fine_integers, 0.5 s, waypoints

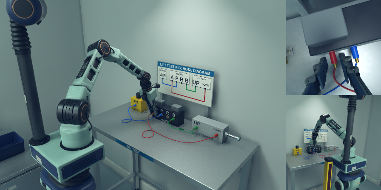R 671 114 65, 33 0 -95, 1 -100 0, 30. Base. Camera -440 -867 738, 67 65 -35, 69 -72 -2
67148,11396,6487,-30968,-143,-5194,2974,0,0,0

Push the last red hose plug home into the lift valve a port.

64715,11321,10668,-30967,-138,-5180,2963,0,0,0
